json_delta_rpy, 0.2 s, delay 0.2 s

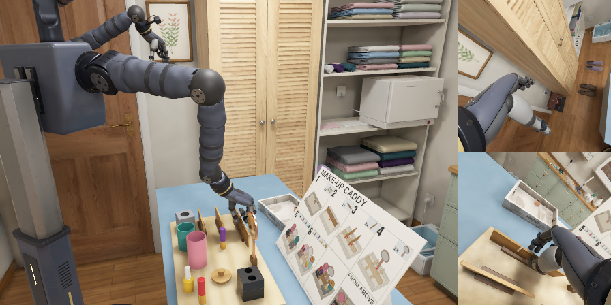R 269 -551 54, 0 0 -100, 68 -73 0, 16, tips 15 32 125, 24 62 125, 6 63 125, -10 40 66, -21 39 60. L 591 41 577, 0 0 -100, -100 0 0, 96, tips 15 12 123, 21 -106 124, 4 -106 125, -13 -107 122, -28 -104 102. Base. Camera -603 -1008 632, 82 47 -32, 49 -87 -3

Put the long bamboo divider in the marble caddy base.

{"right": {"grip": 0.05, "thumb": {"thumb_x": 0.0, "thumb_y": -3.8, "thumb_z": -0.9}, "index": {"index_x": 0.0, "index_y": -2.5, "index_z": 0.0}, "middle": {"middle_x": 0.0, "middle_y": -1.3, "middle_z": 0.0}}}
